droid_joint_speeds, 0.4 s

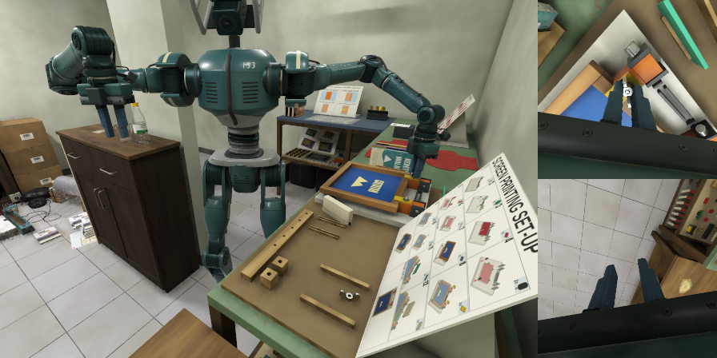R joints 94 63 -74 122 -79 105 -120, 367 -254 293, 1 0 -100, -1 100 0, 29. L joints 78 126 -107 96 95 -63 -118, 99 653 90, 0 0 -100, 100 9 0, 12. Torso joints 478. Base. Camera 967 202 450, -90 -9 -42, -9 100 -1

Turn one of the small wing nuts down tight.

[-0.01, 0.00, 0.00, 0.00, -0.01, -0.01, 0.00, 0.73, -0.01, -0.01, -0.01, 0.00, 0.01, 0.02, 1.04, 0.59, 0.003, 0.000, 0.000, 0.000]
